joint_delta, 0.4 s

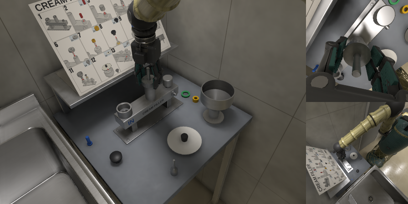R joints 143 -5 -20 93 20 -55 48, 789 -348 184, 1 1 -100, -96 -29 -1, 52. Torso joints 540. Camera 341 87 666, 51 -51 -69, -75 -66 -7

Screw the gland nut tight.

R494487488500514496551511
